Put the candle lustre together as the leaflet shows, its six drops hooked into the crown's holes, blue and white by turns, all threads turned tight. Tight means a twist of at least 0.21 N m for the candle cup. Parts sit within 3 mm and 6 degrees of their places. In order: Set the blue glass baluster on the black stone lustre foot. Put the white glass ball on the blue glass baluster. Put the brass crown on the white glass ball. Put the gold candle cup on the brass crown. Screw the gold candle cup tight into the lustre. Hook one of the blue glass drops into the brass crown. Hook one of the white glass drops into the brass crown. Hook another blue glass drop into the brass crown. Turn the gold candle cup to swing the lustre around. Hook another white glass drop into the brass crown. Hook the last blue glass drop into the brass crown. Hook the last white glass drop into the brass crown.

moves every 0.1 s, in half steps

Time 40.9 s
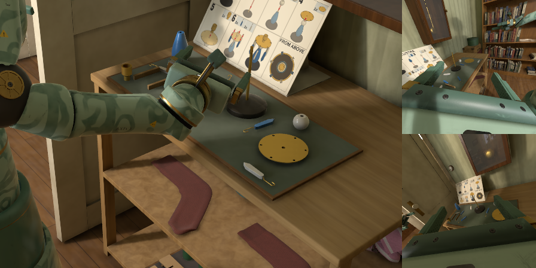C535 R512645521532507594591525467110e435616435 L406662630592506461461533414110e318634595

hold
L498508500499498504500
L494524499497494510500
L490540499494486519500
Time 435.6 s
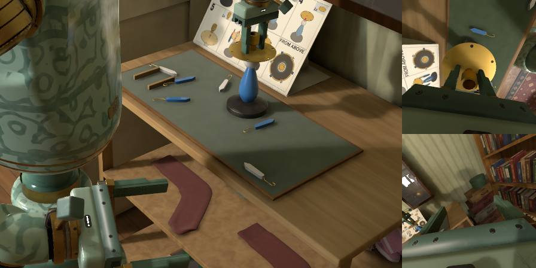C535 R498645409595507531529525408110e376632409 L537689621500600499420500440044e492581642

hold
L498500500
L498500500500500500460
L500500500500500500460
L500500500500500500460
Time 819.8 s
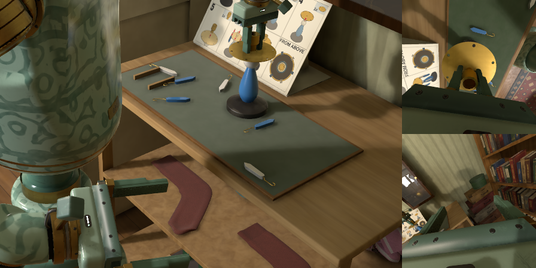C535 R498645409595507531529525408110e376632409 L537689622500600499420500440029e491582642

hold
L500502500500500500515
hold
hold
hold
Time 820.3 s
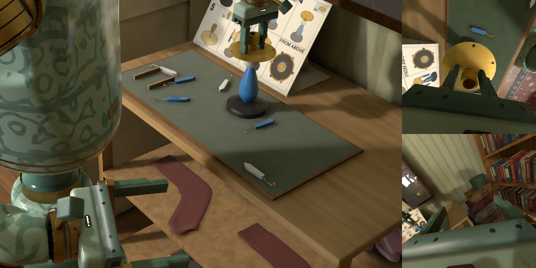C535 R498645409595507531529525408110e376632409 L537689622500600499420500440044e491582642

L500500500500500500460
L500500500500500500460
L500500500500500500460
L500500500500500500490
L500500500500500500490
L500500500500500500490
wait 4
L500502500
hold
hold
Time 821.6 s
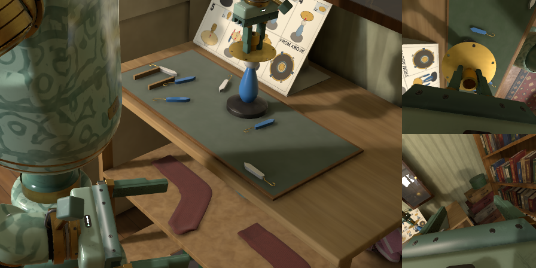C535 R498645409595507531529525408110e376632409 L537689622500600499420500440029e491581642

L500502500500500500515
hold
hold
hold
L500500500498500500460
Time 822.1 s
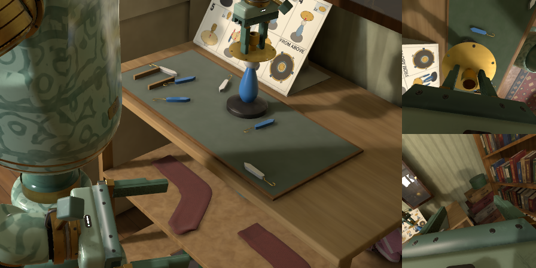C535 R498645409595507531529525408110e376632409 L537689621500600499420500440044e492581642

L500500500498500498460
L500500500500500498460
L500500502500500500490
L500500502500500500490
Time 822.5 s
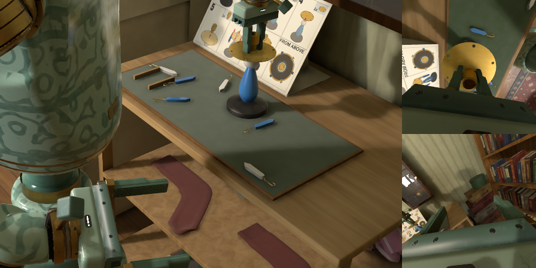C535 R498645409595507531529525408110e376632409 L537689621500600499420499440029e491582642

L498500500500500500490
hold
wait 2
L500502502
hold
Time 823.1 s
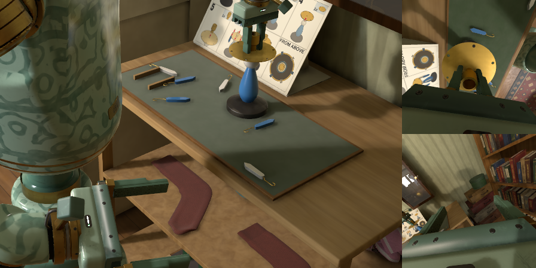C535 R498645409595507531529525408110e376632409 L537689621500600499420499440029e491582642

hold
hold
L498502502500500500515
hold
L500500500
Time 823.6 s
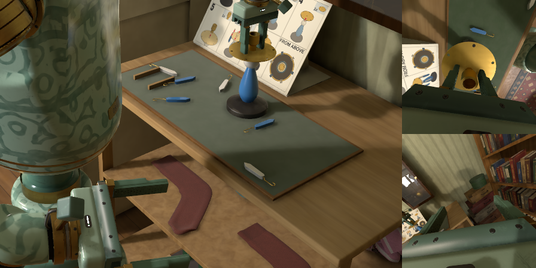C535 R498645409595507531529525408110e376632409 L537689622500600499420499440044e491582643

hold
L500500500500500500460
L500500500500500500460
L500500500500500500465
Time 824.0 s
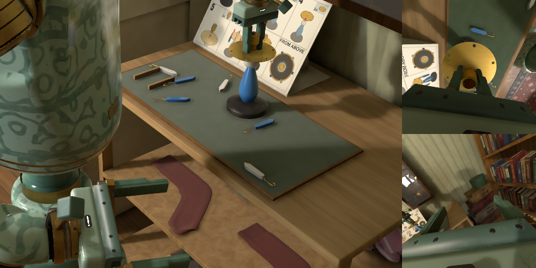C535 R498645409595507531529525408110e376632409 L537689622500600499420500440029e491582642

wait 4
L500502500
hold
hold
L500502500500500500515
L500500500
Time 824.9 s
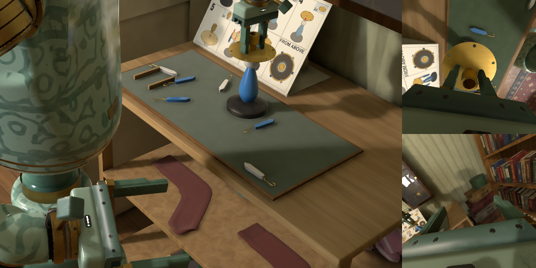C535 R498645409595507531529525408110e376632409 L537689622500600499420500440044e491582642

hold
hold
L500500500500500500460
L500500500500500500460
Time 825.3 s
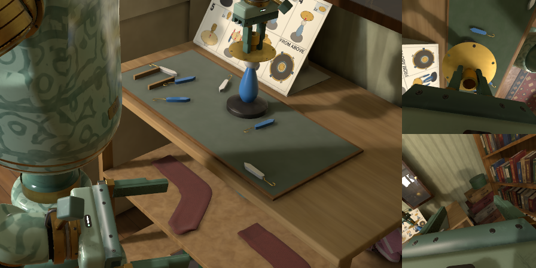C535 R498645409595507531529525408110e376632409 L537689622500600499420500440029e491582642

L500500500500500500471
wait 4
L500502500
hold
hold
L500502500500500500515
hold
L500500500
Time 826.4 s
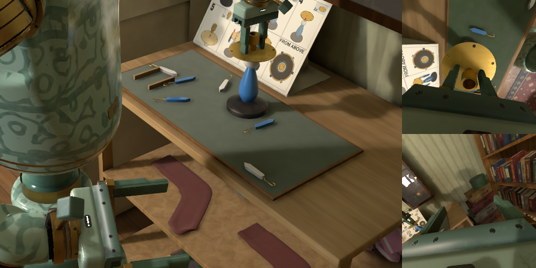C535 R498645409595507531529525408110e376632409 L537689621500600499420500440044e491581642

hold
L498500500500500500460
L498500500500500500460
L500500500500500500471
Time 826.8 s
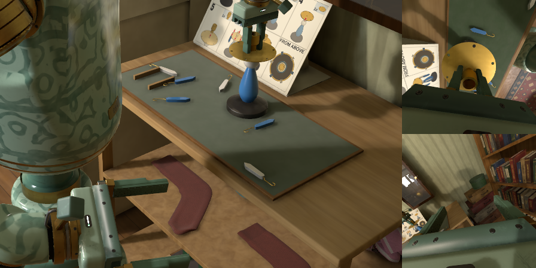C535 R498645409595507531529525408110e376632409 L537689621500600499420500440029e491581642

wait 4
L500502500
hold
hold
hold
L500502500500500500515
hold
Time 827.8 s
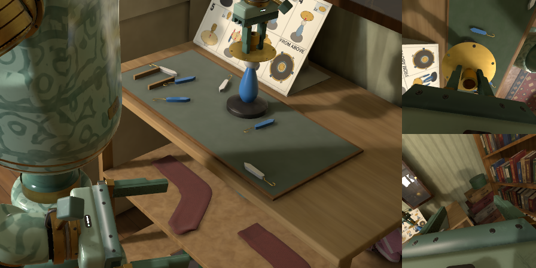C535 R498645409595507531529525408110e376632409 L537689621500600499420500440044e491581642

L498500500
hold
L500500500500500500460
L500500500500500500460
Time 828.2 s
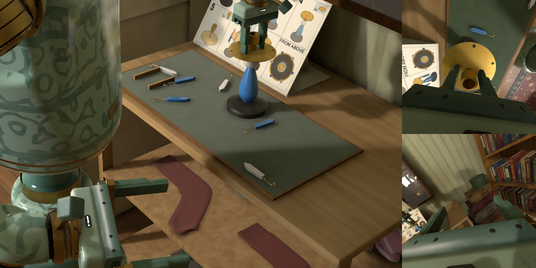C535 R498645409595507531529525408110e376632409 L537689621500600499420500440030e491581642

L500500500500500500471
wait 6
L500502500
hold
hold
L500502500500500500515
hold
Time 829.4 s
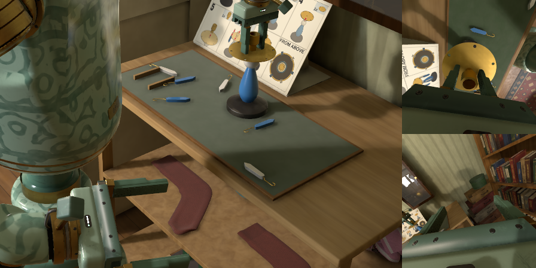C535 R498645409595507531529525408110e376632409 L537689621500600499420500440044e491581642

hold
L498500502
L498500502500500500460
L500500500500500500460
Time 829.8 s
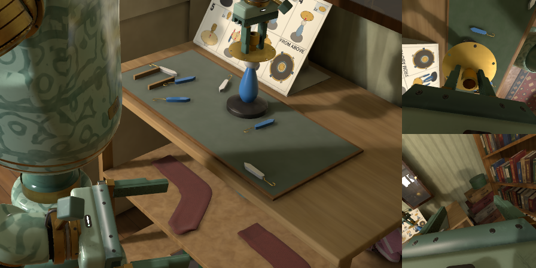C535 R498645409595507531529525408110e376632409 L537689622500600499420500440029e491581642

L500500500500500500461
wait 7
L500502500
hold
hold
L500502500500500500515
L500500500
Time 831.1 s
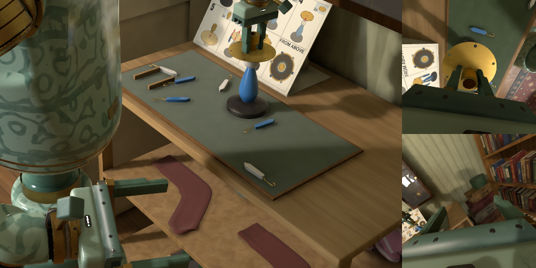C535 R498645409595507531529525408110e376632409 L537689622500600499420500440043e491581642

hold
hold
L500500500500500500460
L500500500500500500460
L500500500500500500461
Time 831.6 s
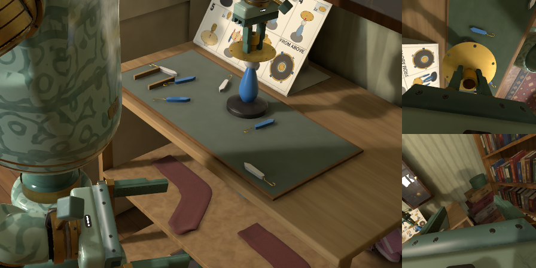C535 R498645409595507531529525408110e376632409 L537689622500600499420500440029e492581642

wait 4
L500502500
hold
hold
L500502500498500500515
hold
L500500500
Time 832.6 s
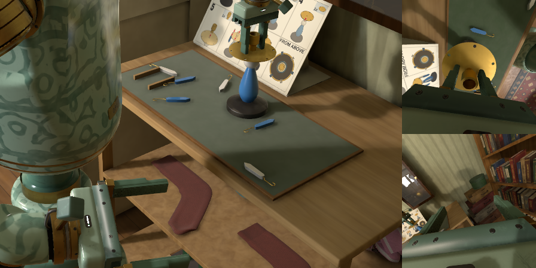C535 R498645409595507531529525408110e376632409 L537689621500600499420499440044e491582642

hold
hold
L498500500500500500460
L498500500500500500460
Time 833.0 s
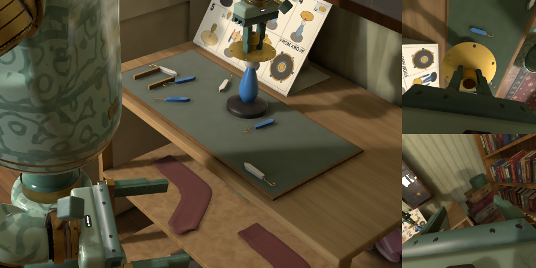C535 R498645409595507531529525408110e376632409 L537689621500600499420499440029e491582642

L500500500500500500471
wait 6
L500502500
hold
hold
L500502500500500500515
hold
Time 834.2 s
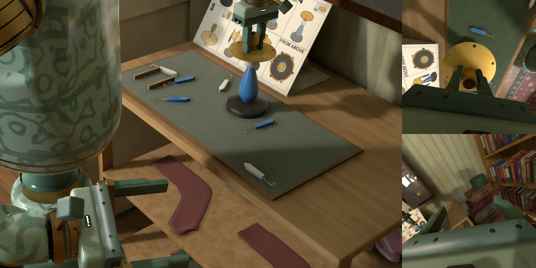C535 R498645409595507531529525408110e376632409 L537689621500600499420499440043e491582642

L500500500
hold
L500500500500500500460
L498500500500500500460
L498500500500500500460
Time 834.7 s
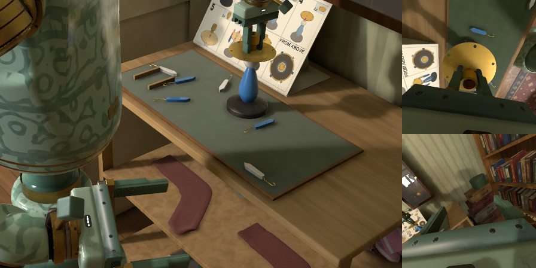C535 R498645409595507531529525408110e376632409 L537689621500600499420499440029e491581642

L500500502500500500490
L500500502500500500490
L500500500500500500490
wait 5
L498502502
hold
hold
L500502500500500500515
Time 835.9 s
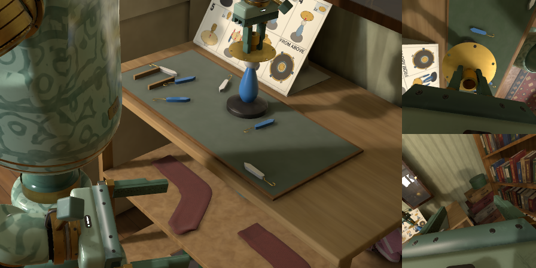C535 R498645409595507531529525408110e376632409 L537689621500600499420499440029e491581642

hold
hold
L498500500
L498500500500500500460
